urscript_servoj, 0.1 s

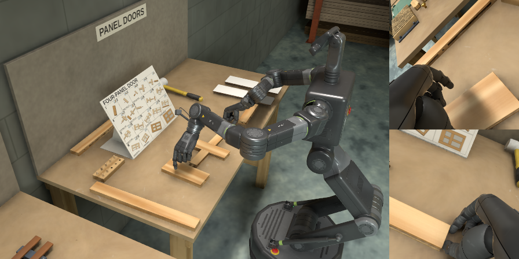R joints 71 18 -80 113 32 -88 99, 443 64 15, 3 31 -95, 100 -7 0, 4, tips 15 33 125, 16 60 125, 7 43 74, -10 40 66, -22 39 60. L joints 103 65 -102 94 59 -98 109, 493 480 71, 1 -2 -100, -16 -99 2, 56, tips 15 2 124, 15 -94 126, 6 -44 74, -10 -40 66, -22 -39 60. Torso joints 268. Base. Camera -97 1596 1100, 36 -74 -57, -90 -44 1
servoj([1.2395, 0.3061, -1.3991, 1.9760, 0.5611, -1.5333, 1.7337]) # right
rq_move(245) # right
set_thumb([0.015, 0.033, 0.125]) # right
set_index([0.016, 0.060, 0.125]) # right
set_middle([0.007, 0.043, 0.074]) # right
set_ring([-0.010, 0.040, 0.066]) # right
set_little([-0.022, 0.039, 0.060]) # right
servoj([1.7895, 1.1286, -1.7726, 1.6452, 1.0348, -1.7102, 1.8997]) # left
rq_move(106) # left
set_thumb([0.015, 0.002, 0.124]) # left
set_index([0.015, -0.094, 0.126]) # left
set_middle([0.006, -0.044, 0.074]) # left
set_ring([-0.010, -0.040, 0.066]) # left
set_little([-0.022, -0.039, 0.060]) # left
set_torso([0.268])
set_base([0.000, 0.000, 0.0000])

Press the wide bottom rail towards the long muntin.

set_middle([0.006, 0.044, 0.074]) # right
set_ring([-0.010, 0.041, 0.065]) # right
set_little([-0.022, 0.040, 0.059]) # right
servoj([1.7850, 1.2138, -1.7606, 1.7083, 1.0047, -1.5851, 1.7681]) # left
rq_move(145) # left
set_thumb([0.015, -0.009, 0.124]) # left
set_index([0.015, -0.083, 0.125]) # left
set_middle([0.006, -0.043, 0.075]) # left
set_little([-0.021, -0.039, 0.060]) # left
set_base([0.000, 0.000, 0.0001])
